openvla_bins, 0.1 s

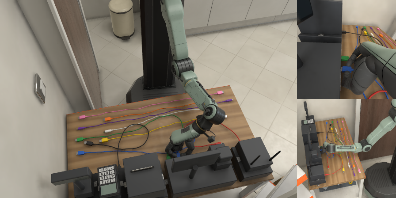R 136 264 1123, -5 89 45, -99 -11 9, 2, tips 19 42 128, 24 73 130, 8 54 76, -14 51 67. Base. Camera 1108, -2 -55 -84

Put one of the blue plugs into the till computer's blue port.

129 127 128 128 125 128 0 128 126 129 127 129 129 128 127 130 128 127 130 128 128 128
